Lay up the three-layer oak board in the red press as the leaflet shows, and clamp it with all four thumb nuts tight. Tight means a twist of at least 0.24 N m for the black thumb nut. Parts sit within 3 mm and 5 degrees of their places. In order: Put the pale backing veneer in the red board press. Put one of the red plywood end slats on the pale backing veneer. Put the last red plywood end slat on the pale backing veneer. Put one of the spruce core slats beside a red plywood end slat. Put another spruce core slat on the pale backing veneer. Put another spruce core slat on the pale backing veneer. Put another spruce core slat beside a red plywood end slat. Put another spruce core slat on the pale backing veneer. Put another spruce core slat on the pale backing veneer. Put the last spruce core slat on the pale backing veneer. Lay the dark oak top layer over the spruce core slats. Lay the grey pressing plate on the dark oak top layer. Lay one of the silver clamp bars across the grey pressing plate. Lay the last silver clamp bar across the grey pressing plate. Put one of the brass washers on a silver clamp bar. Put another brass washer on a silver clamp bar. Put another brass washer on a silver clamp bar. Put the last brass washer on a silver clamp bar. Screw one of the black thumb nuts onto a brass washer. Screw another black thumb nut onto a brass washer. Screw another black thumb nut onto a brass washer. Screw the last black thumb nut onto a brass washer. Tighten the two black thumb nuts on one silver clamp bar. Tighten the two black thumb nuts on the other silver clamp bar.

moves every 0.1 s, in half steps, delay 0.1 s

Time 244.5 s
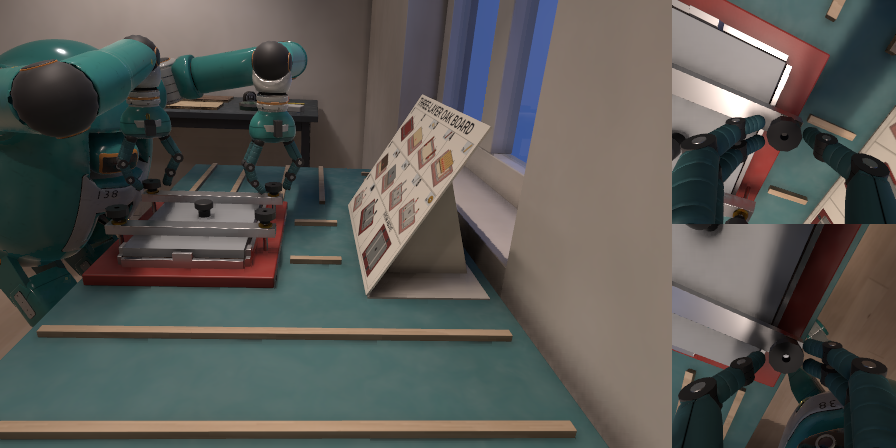C521 R407562472500600500425500433038t500472645i512527646m488527647e410517398 L468563474500600500581500559039t500528645i512473646m488472647e466505548

R498500502500402500500 L498500500500400500500
R500500502500418500500 L500500500500416500500
R500500500500452500500 L500500500498452500500
L500500500498484500500
hold
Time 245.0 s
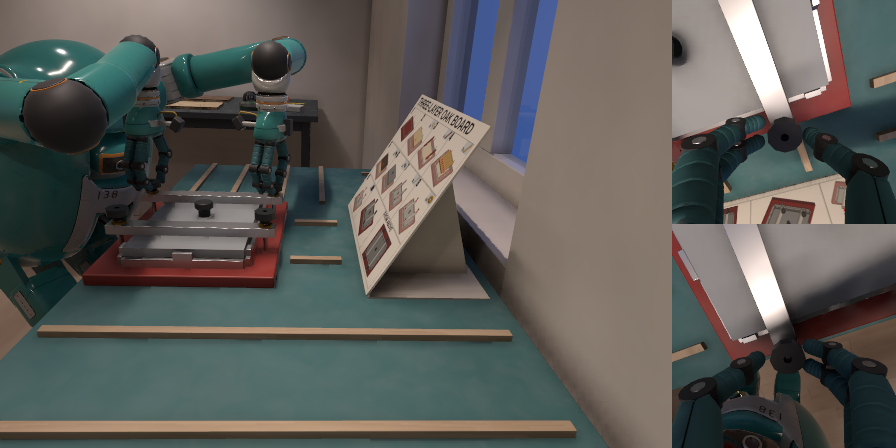C521 R407562472500600500476500403038t500472645i512527646m488527647e412521399 L468563474500600500533500594039t500528645i512473646m488472647e466504548

R500500500500500500500
hold
Rt500504500i500496500m500495499 Lt500496500i500504500m500505500
R502500498500502500500t500505500i500495500m500494499 L500502502500502500500t500495500i500505500
R502502498500504500500m500494500 L501502504500504500500t500495500m500505500
R502502500500506500500t500505500i500495500m500501500 L500500502500506500500t500501500i500505500m500505500
R502500500500512500500t500504500i500499500m500501500 L500500500500512500500t500501500i500505500m500505500
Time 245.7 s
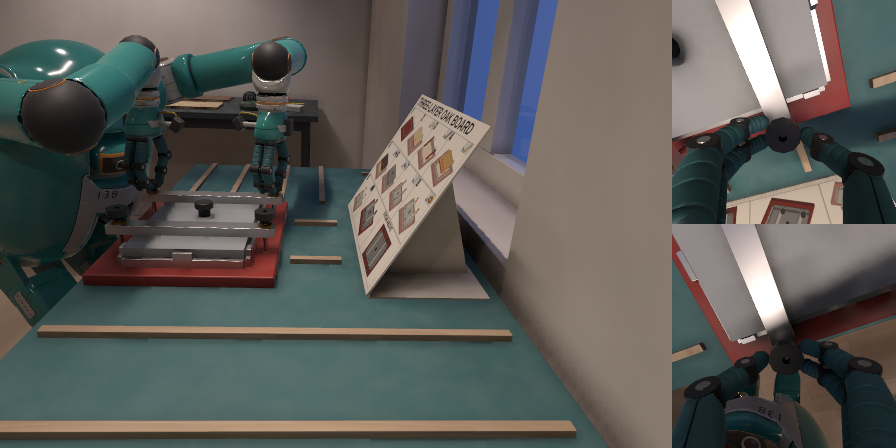C521 R407562471500600500472500404029t500477645i512523647m488525647e411521399 L468564474500600499537500593031t500525646i512478647m488478647e466504549

R502500500500538500500t500505499i500496499m500495499 L500500500502538500500t500499500i500501500m500501500
R500500500500566500500t500514494i500488496m500485495e495478495 L500500500502568500500t500487496i500507497m500508497e498500498
R500500500500588500500t500519492i500485495m500481494 L500500500500592500500t500477491i500515494m500516493
R500500500500600500500 L500500500500604500500t500472487i500521492m500522491
R502498500500606500500i500485496 L500498500500608500500
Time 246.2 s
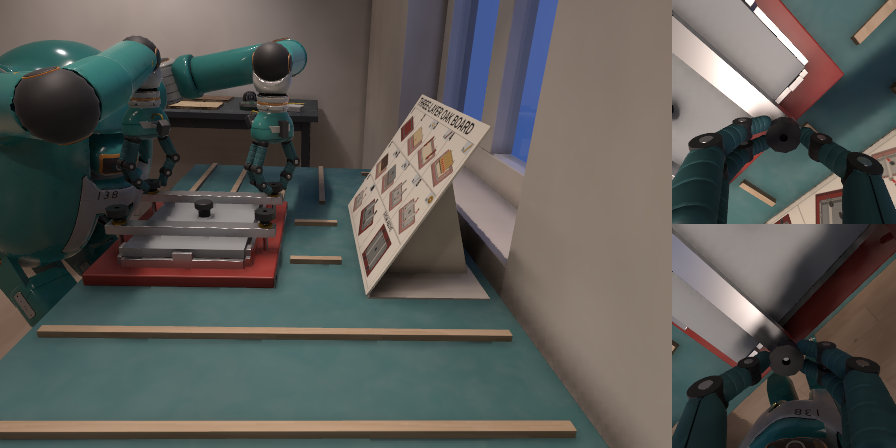C521 R408562471500600500420500440025t500479645i512521646m488523646e410516397 L469564474500600500586500551025t500522645i512480646m488480646e466505548

R500498500500606500500t500521491i500483494m500480493 L500498498500610500500t500475490i500518494m500519493
R500498500500606500500t500522490i500482494m500479493e491470494 L500498498500610500500t500480492i500515495m500516494
R500498500500608500500t500525488i500481492m500478492 L500498498500610498500t500481493i500514496m500515495
R500498500500608498500i500480493m500477492 L498498498500610498500t500479491i500516494m500517494
R500498500502606498500i500481493 L498498498500610500500t500480492m500516494
